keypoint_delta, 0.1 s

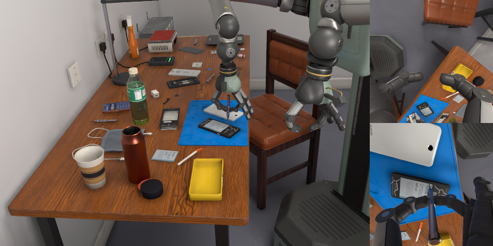R 105 701 1296, -2 100 -5, 92 0 -38, 5, tips 0 -13 129, 23 81 144, 0 10 131, -23 81 144. L 266 553 885, -17 98 -8, -91 -18 -37, 26, tips 0 23 129, 23 -102 129, 0 -21 131, -23 -102 129. Base. Camera 770, -4 49 87, 100 8 0

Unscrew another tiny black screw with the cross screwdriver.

R501500497505499510483499497t500521483i500501500m500466468r500501500 L500500500496499498504500501t500501500i500500500m500500500 B500500500
